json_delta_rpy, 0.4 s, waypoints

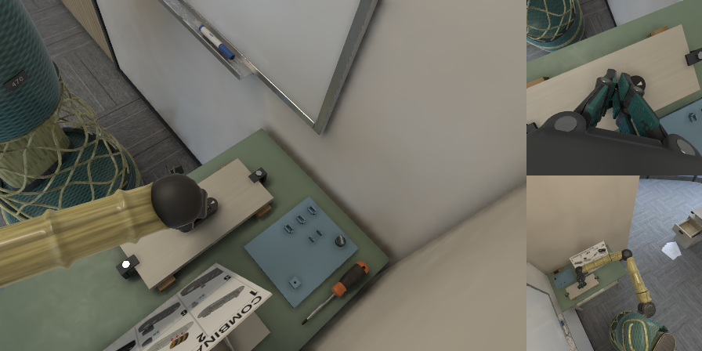R 733 -34 866, -19 33 -93, 86 51 1, 8. Base. Camera 971 -269 1595, -17 46 -87, 87 49 10

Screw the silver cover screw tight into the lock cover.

{"arm": {"position": {"x": 11.2, "y": 1.4, "z": 0.2}, "rotation": {"roll": -0.3, "pitch": 0.3, "yaw": -39.0}, "grip": 0.00}}
